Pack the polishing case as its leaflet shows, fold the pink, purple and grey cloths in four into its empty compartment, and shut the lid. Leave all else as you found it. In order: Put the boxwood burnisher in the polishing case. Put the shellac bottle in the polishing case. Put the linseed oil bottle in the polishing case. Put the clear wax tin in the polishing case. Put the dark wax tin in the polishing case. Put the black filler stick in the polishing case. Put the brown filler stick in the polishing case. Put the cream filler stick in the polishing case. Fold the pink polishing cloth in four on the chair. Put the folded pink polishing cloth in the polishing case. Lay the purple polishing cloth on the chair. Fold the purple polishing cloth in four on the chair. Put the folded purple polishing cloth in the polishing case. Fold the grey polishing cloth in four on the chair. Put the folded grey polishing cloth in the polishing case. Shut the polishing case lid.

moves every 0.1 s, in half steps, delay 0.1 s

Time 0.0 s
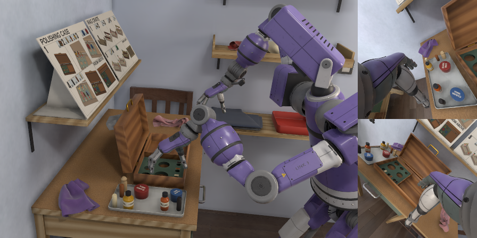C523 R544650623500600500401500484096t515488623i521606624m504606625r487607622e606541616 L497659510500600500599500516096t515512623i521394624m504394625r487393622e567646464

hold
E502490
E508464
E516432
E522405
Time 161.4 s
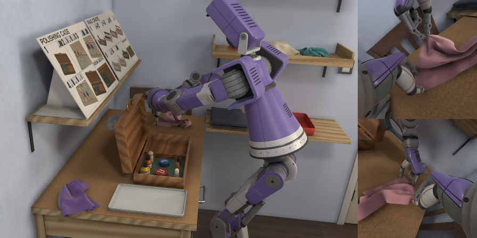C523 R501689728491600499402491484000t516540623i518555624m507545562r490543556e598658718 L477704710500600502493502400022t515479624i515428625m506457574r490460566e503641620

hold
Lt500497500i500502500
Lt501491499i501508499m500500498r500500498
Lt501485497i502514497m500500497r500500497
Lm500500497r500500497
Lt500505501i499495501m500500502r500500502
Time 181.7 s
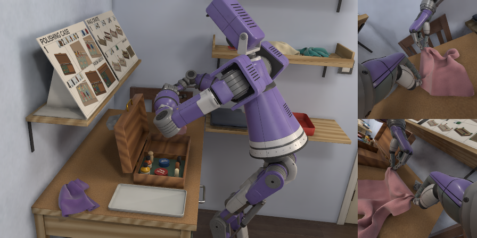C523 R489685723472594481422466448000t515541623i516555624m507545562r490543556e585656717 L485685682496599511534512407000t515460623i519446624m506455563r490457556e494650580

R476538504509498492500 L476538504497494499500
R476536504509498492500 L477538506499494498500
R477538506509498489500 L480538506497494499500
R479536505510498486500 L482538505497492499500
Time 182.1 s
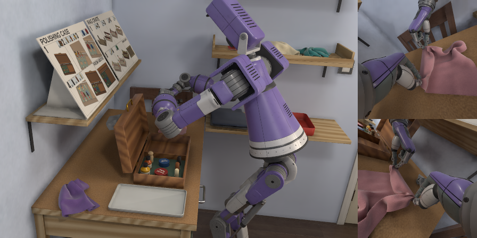C523 R484694724479597486420475445000t515541623i516555624m507545562r490543556e576654715 L480694684497600509538509408000t515460623i519446624m506455563r490457556e496651582

R481536504512498485500 L485538506496492498500
R482536502512496485500 L485536506496492498500
R488528503509498489500 L489526505497494499500
R492516503507498493500 L494516502497496499500
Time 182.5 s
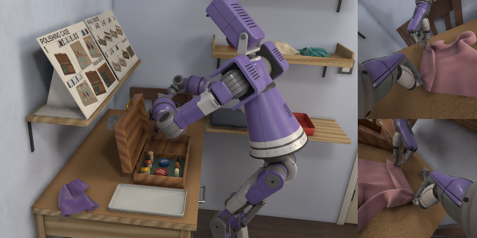C523 R481702725491599493420488442000t515541623i516555624m507545562r490543556e568650713 L477702685498600506543506410000t515460623i519446624m506455563r490457556e498653586

R497506502 L498508501
hold
hold
hold
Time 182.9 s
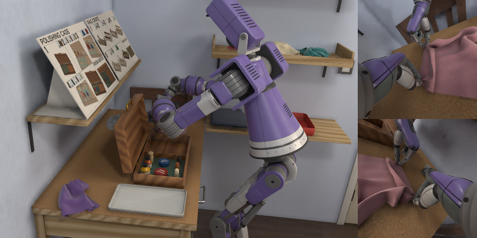C523 R480703725493600495420491441000t515541623i516555624m507545562r490543556e566649713 L476703685498600505544505410000t515459623i519446624m506455563r490457556e498654587

R498500501499504503500 L497500499501498502500
R494498502498506504500 L494498499504496502500
R491494504494510509500 L488494501505492504500
R486492505492514513500 L484492501508490504500
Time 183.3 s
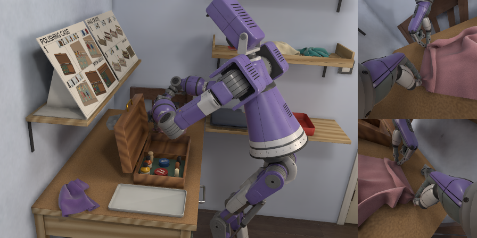C523 R479702726489599493418487445000t515541623i516555624m507545562r490543556e567650713 L475703685496600507547508412000t515459623i519446624m506455563r490457556e499654586

R485492506490516517500 L483490504511488505500e501502494
R482490505490516517500 L481490504509486506500
R482494505491516516500 L479494502509486506500
R482500505492516517500 L481500501509488506500
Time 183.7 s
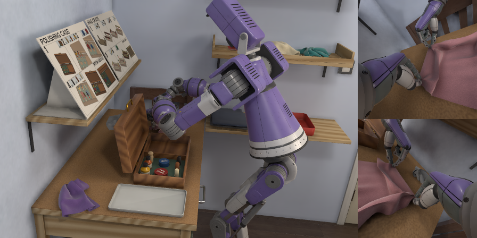C523 R475701727476596488414473456000t515541623i516555624m507545562r490543556e570653712 L471701686491599513554516418000t515459623i519446624m506455563r490457556e499655585

R483506504492518517500 L481504504507488507500
R482508505494518516500 L479508505507488507500t502485494
R481512504495516513500 L482510502506488505500
R482512502495516513500 L484510501505490504500
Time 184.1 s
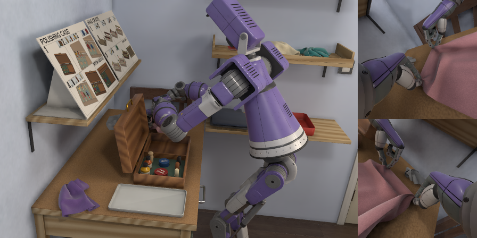C523 R470702728464592487413461469000t515541623i516555624m507545562r490543556e571657708 L466702687486597518561523424000t515459623i519446624m506455563r490457556e502658586

R489508502497512509500 L487508502505492504500
R494504502499508506500 L491506501504494502500
R496502501
hold
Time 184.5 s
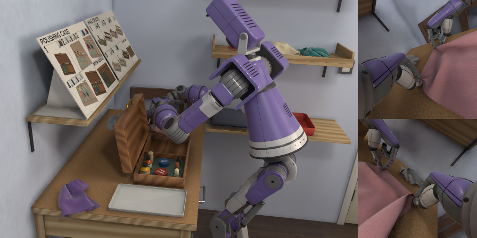C523 R468703728458590488414457475000t515541623i516555624m507545562r490543556e571658706 L464703688484597519564525427000t515459623i519446624m506455563r490457556e503659587

hold
hold
R501498502
R501494502
R504490502
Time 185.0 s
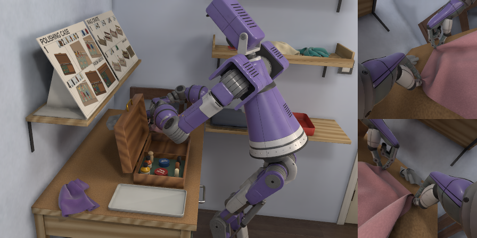C523 R468703728458590488413457475000t515541623i516555624m507545562r490543556e571658707 L464703688484597520564526427000t515459623i519446624m506455563r490457556e503659586

R504488502t502515494i503485494
R504488502t502513495i503487495
R504492502498500501500i502488495
R504494502t501508497i501492497m500500502r500499502
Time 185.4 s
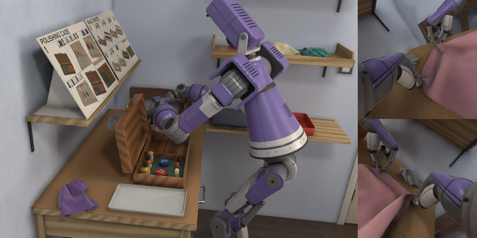C523 R469700729458590488414456475000t516541623i518555624m507545562r490543556e573659707 L464703688484597520564526427000t515459623i519446624m506455563r490457556e503659586

Rt499499500i499499500m500499504r500499505
R501498502t499491501i498507501m500499510r500498509
R504498502t499493501i498505501m500499506r500498508
R504496502t500489501i498510501r500499505
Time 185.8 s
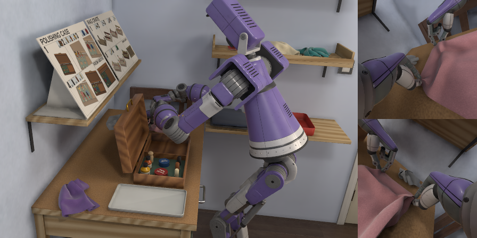C523 R470700729458590488414456475002t515534624i516560625m507544571r490541564e574659708 L464703687484597519564525427000t515459623i519446624m506455563r490457556e503659586

R503498501t500497500i499503500m499500502
R503498501t501493500i500506500
R503498501t500499500i500501500m500500502
R503496501t500494500i500506500m500500502
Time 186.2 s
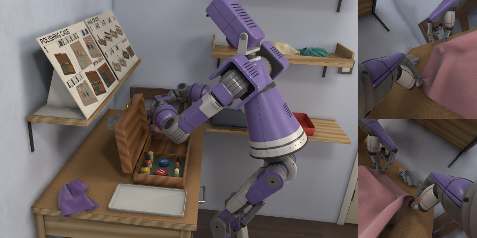C523 R470699729458590488414456475012t515528624i515565626m506544573r490540566e574659708 L464703687484597519564525427000t515459623i519446624m506455563r490457556e503659586

R503494501t500494500i500506500
R508482504
R513468505
R519462506
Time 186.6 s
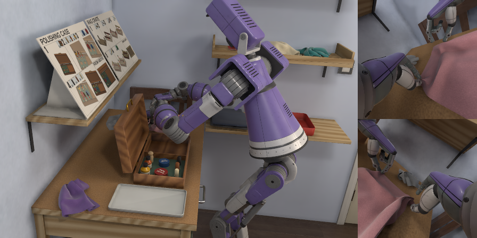C523 R472695730458590488414456475020t515522624i515571626m506544574r490540566e577659709 L464703687484597520564526427000t515459623i519446624m506455563r490457556e503659586

R522462507502498499500t500499500i500501500
R529466507503498491500
R535470505503498483500t500499500i499502500
R545476506507496478500t500499500
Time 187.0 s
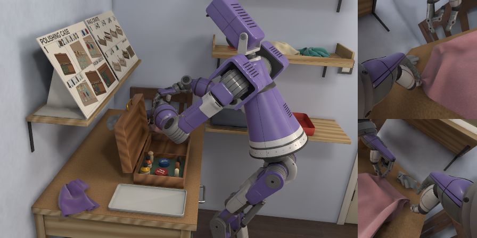C523 R479688731464593489411462474021t515521624i515572626m506544574r490540566e583658714 L464703688484597520564526427000t515459623i519446624m506455563r490457556e503659586

R552478506509494474500t500498500i500502500
R552480506508494476500
R547482505506496477500
R534486504505496482500
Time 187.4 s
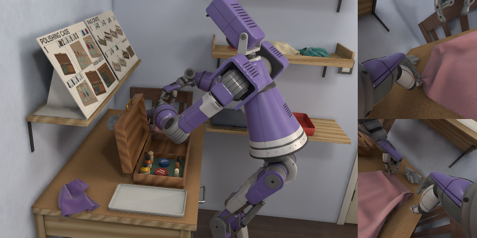C523 R490684732481598494407480469024t515520624i515574626m506544574r490540566e589654720 L464703688484597520564526427000t515459623i519446624m506455563r490457556e503659586

R522490504504498488500
R511496502
hold
hold
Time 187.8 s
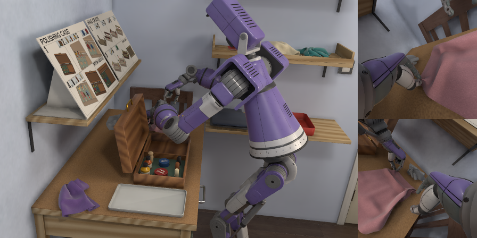C523 R494682733487599496406486468024t515520624i515574626m506544574r490540566e590653721 L464703687484597519564525427000t515459623i519446624m506455563r490457556e503659586

hold
L502496499
L503488498498502501500
L507480495497506499500
L510470493498508497500
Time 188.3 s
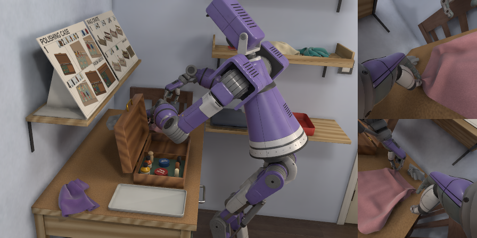C523 R494682733487599495406486468024t515520624i515574626m506544574r490540566e590653721 L465701687484597519562525426000t515459623i519446624m506455563r490457556e502658586

L510466490498510497500
L512466492496510498500
L514464493496510498500
L515464490496510498500
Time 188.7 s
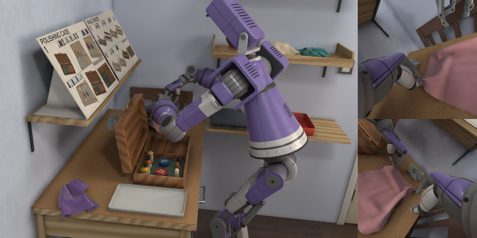C523 R494682733487599495406486468024t515520624i515574626m506544574r490540566e590653721 L468693685487598518557522421000t515459623i519446624m506455563r490457556e499655582

L515466490499508498500
L515468490499506498500
L518468490499506498500e487484487
L519468489499506498500e487484485
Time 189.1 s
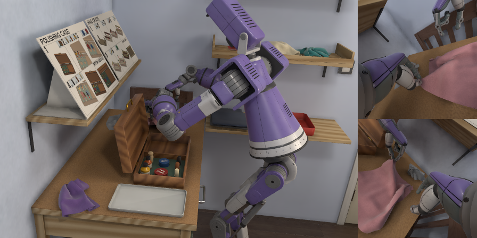C523 R494683733487599495406486468024t515520624i515574626m506544574r490540566e590653721 L471686683489598518553521418000t515459623i519446624m506455563r490457556e496652579

L519468489500506500500e491486487
L518468490500506500500
L519468489500506500500
L519470489499506498500
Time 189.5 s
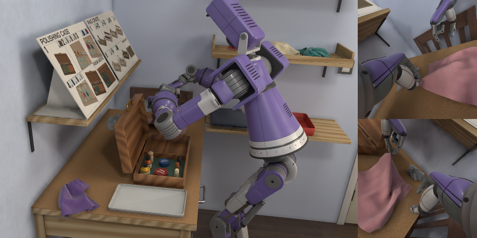C523 R494682733487599495406486468024t515520624i515574626m506544574r490540566e590653721 L476679680489598518549521415000t515459623i519446624m506455563r490457556e495650576

L518468490500506500500
L519468489500506500500
L519470489500506500500
L518472490499506498500
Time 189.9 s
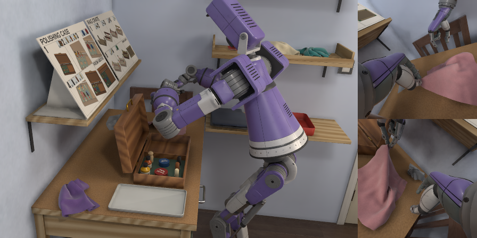C523 R494682733487599495406486468024t515520624i515574626m506544574r490540566e590653721 L480672678490598519545521413000t515459623i519446624m506455563r490457556e493647574

L513480494
L508486497500502500500
hold
L502498499
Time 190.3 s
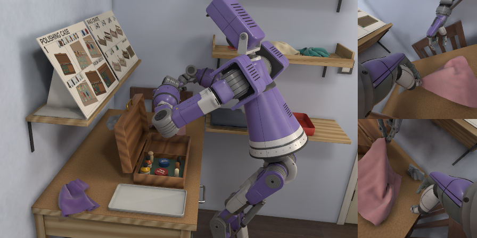C523 R494682733487599495406486468024t515520624i515574626m506544574r490540566e590653721 L482669677490598519543521412000t515459623i519446624m506455563r490457556e492646574

hold
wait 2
R494502492502498499500
R486504483501494497500
R474506469502492496500
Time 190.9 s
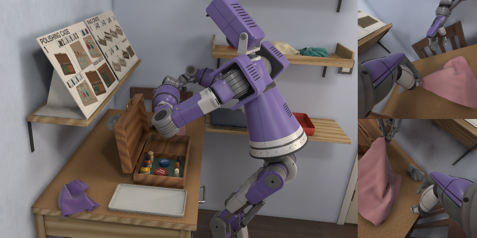C523 R493683732487599496407487467024t515520624i515574626m506544574r490540566e588653721 L482669677490598519543521412000t515459623i519446624m506455563r490457556e493646574

R464508462504490495500
R460510455503488493500
R456510450503486493500
R457512452504488492500
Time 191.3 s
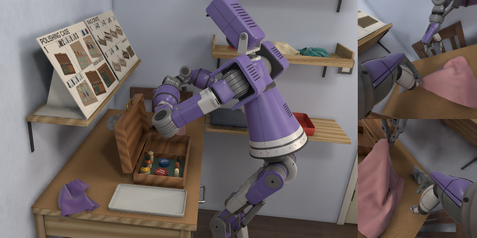C523 R485685723492600497409491459024t515520624i515574626m506544574r490540566e578652717 L482669677490598519543521412000t515459623i519446624m506455563r490457556e493646574

R457512452504488492500
R459512450503488493500
R461514454504488495500
R470518460504490495500
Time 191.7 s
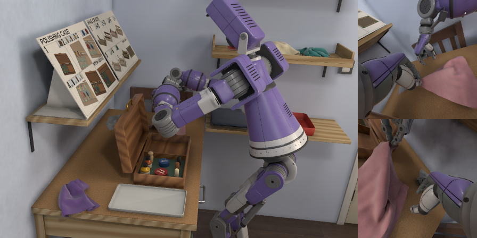C523 R476688713498600499413498450024t515520624i515574626m506544574r490540566e566649712 L482669677490598519543521412000t515459623i519446624m506455563r490457556e493646574

R475524464502492496500
R484530470502494499500
R489530473500496500500
R494532477500498500500
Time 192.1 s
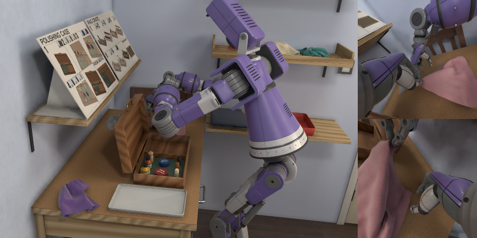C523 R471693706500600501416501445024t515520624i515574626m506544574r490540566e561650708 L482669677490598519543521412000t515459623i519446624m506455563r490457556e493646574

R494532477500498500500
R494524485500498500500
R498514489
R499506496
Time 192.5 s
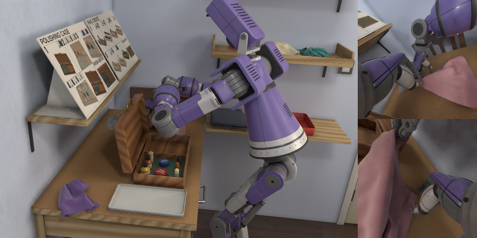C523 R470699701501600500417501444024t515520624i515574626m506544574r490540566e560651705 L482669677491598519543521412000t515459623i519446624m506455563r490457556e493646574

hold
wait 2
R500502500
R499504498
R496508498
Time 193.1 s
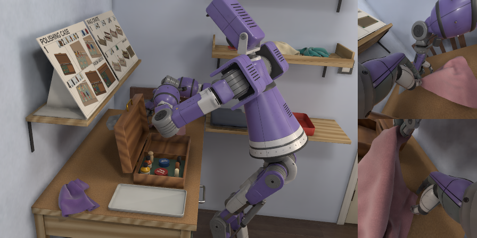C523 R470700701501600500417501444024t515520624i515574626m506544574r490540566e560651705 L482669677491598519543521412000t515459623i519446624m506455563r490457556e493646574

R495512496
R495512496
R495512496
R496512498
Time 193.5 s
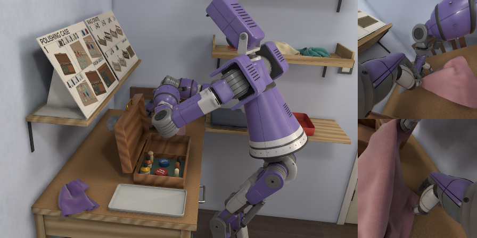C523 R469702700501600500417501444024t515520624i515574626m506544574r490540566e559651703 L482669677491598519543521412000t515459623i519446624m506455563r490457556e493646574

R499510498
R500510500
R500508500
R500506500
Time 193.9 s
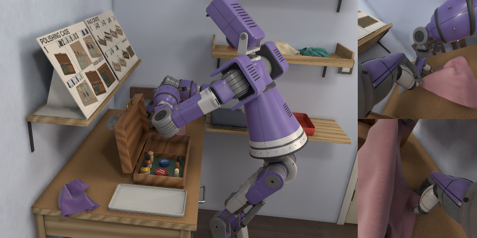C523 R468704700501600500417501444024t515519624i515574626m506544574r490540566e558651702 L482669677490598519543521412000t515459623i519446624m506455563r490457556e493646574

R503508501
Ri499501500
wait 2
R501508502
Rt501502501i500499500
Rt501507499i501492499m500500499
Rt502515497i502485497m500500497r500500497 L498500501
Rt501520495i502481495
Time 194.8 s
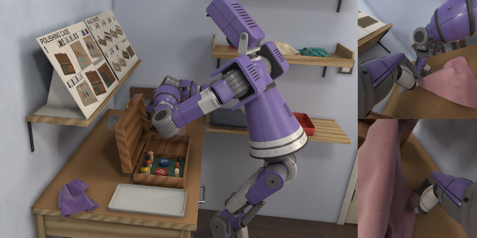C523 R469704700501600500417501444021t515521624i516570625m506543574r490540566e558651703 L482669677490598519543521412000t515459623i519446624m506455563r490457556e493646574

Rt501518496m500500497r500500497
Rt500509498i500494499m500500497r500500497
Rt500500501i499502502m500500497
Rt500498502i499504502r500500498
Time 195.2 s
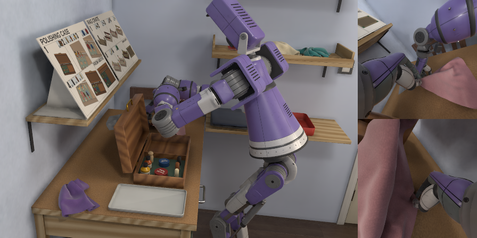C523 R469705700501600500417501444000t516537621i517555622m506544569r490541561e558651702 L482669677491598519543521412000t515459623i519446624m506455563r490457556e492646574

Rt500495502i499505502m500500501r500500501
R500504500t500491502i499509502m500499503r500500503
Rt500489503i499511503m500500505r500500505
Rt499489503i499511502m500500505r500500504
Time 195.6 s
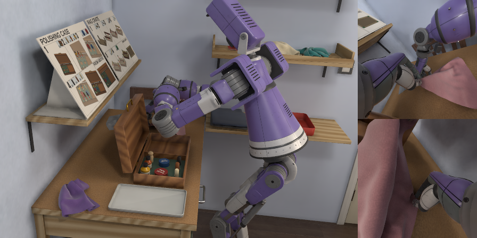C523 R468705700501600500417501444002t516534622i516559623m506543571r490540563e558651702 L482669677490598519543521412000t515459623i519446624m506455563r490457556e492646574

Rt499490502i499510502m500500502
Rt499490502i498509501m500500501
Rt499490502
Rt499496501i499504501
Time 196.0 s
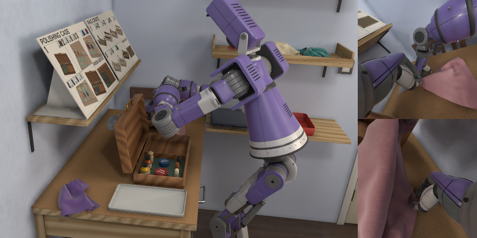C523 R468704700500600500417500444012t515528624i515568625m506543574r490540566e558651702 L482669677491598519543521412000t515459623i519446624m506455563r490457556e493646574

R504508502502500499500i500499501
Rt500500501i500498500
Rt500502500i500496499
Rt501510498i502489498m500500499r500500499
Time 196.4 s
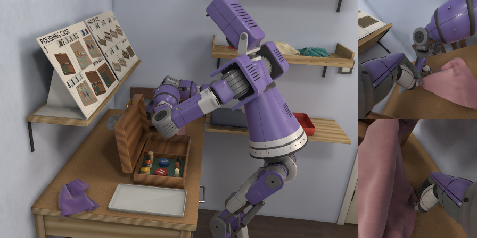C523 R468704700500600501417500444014t515527625i515570626m506543574r490540566e558651702 L482669677491598519543521412000t515459623i519446624m506455563r490457556e493646574

Rt501516495i502483495m500500497r500500497
Rt502520494i503482494m500500497
Rt502516495m500500497r500500497
R499504498i501493498m500500497r500500497
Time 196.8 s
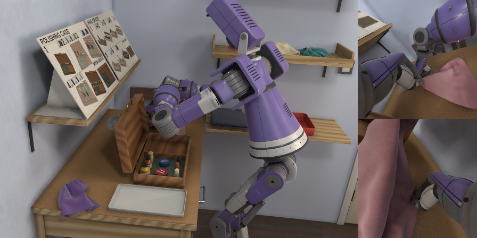C523 R469705700501600501417501444000t516539621i517554622m507543571r490541563e559652703 L482669677491598519543521412000t515459623i519446624m506455563r490457556e493646574

Rt501511496m500500497
Ri501491497m500500497r500500497
Rt502512496i502490497m500500497
Rm500500497r500501497
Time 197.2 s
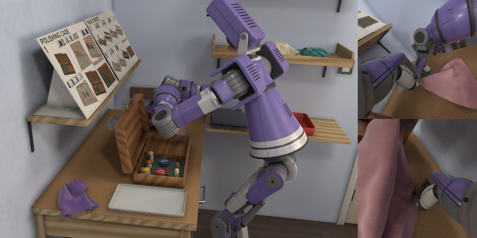C523 R469705700501600501417501444000t516539622i517554622m507543568r490541559e558651702 L482669677490598519543521412000t515459623i519446624m506455563r490457556e492646574

Rt502514496i502489496m500500497
R500504500501500497500t501514495r500501498
Ri501488495m500501498r500501499
R500506500500500500500t501515495r500501499
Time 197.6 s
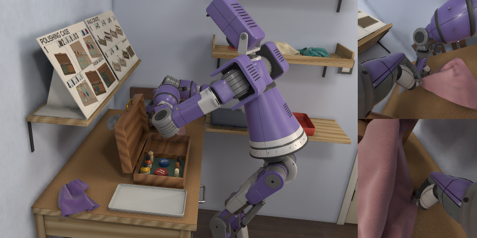C523 R469705700502600501417502444000t516540622i517555623m507544564r490542557e558651702 L482669677490598519543521412000t515459623i519446624m506455563r490457556e493646574

Rm500501499r500501499
hold
R500506500t502515494
Ri503486495
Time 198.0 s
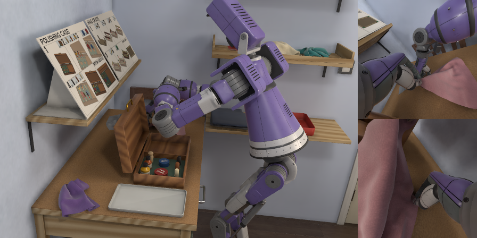C523 R469704700501600501417502444000t515540623i516555623m507545563r490543556e558651702 L482669677490598519543521412000t515459623i519446624m506455563r490457556e493646574

hold
hold
Rt501516494i501486494
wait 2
R500504500
R501498502 L498502501
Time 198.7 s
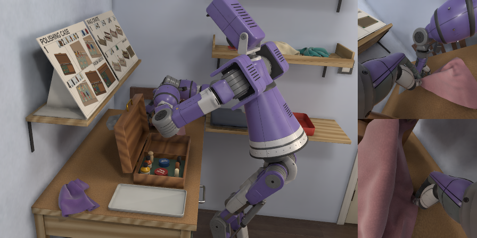C523 R469704700501600501417502444000t515540623i517555624m507545563r490543556e558651702 L482669677490598519543521412000t515459623i519446624m506455563r490457556e493646574

R501492504 L496502501
R501486504i502485494
R499482503 L498502501
R501482504 L498504501
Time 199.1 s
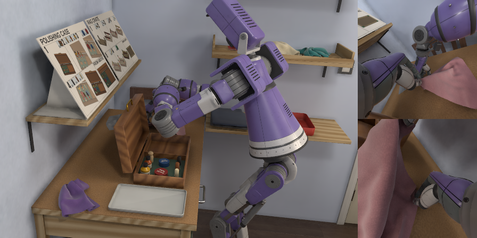C523 R469702701501600501417502444000t515540623i516555624m507545563r490543556e559651703 L481669677490598519543521412000t515459623i519446624m506455563r490457556e493646574

R501482504 L498504501
R501480504 L496504501
R502482506
R502482511499502503500 L496504501
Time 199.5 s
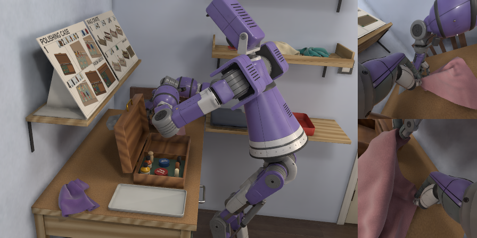C523 R469698702501600501417502444000t515540623i516555624m507545563r490543556e559650705 L481670677491598519543521412000t515459623i519446624m506455563r490457556e493646574

R505482518497508507500 L494508502
R507482524496514508500 L492510503
R506480527496516508500 L492510503500498500500
R507480529497516509500 L492510503
